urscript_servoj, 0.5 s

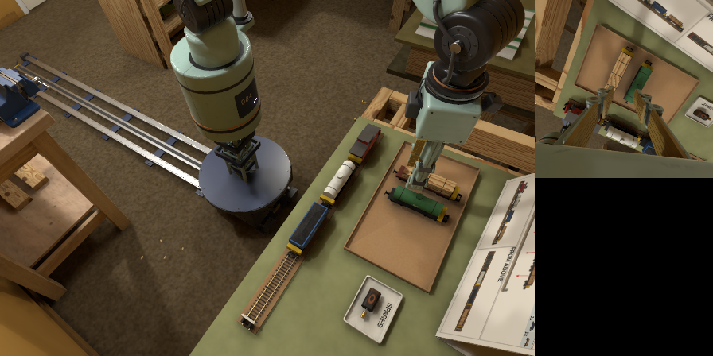R joints 15 35 93 -1 52 -35, 805 -210 98, -1 -1 -100, 34 -94 0, 50. Torso joints 154. Camera 849 -725 760, -39 41 -82, 82 56 -11
servoj([0.2614, 0.6077, 1.6268, -0.0123, 0.9161, -0.6051])
rq_move(183)
set_torso([0.154])

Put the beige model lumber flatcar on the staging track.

servoj([0.2137, 0.6271, 1.5888, -0.0058, 0.9242, -0.2522])
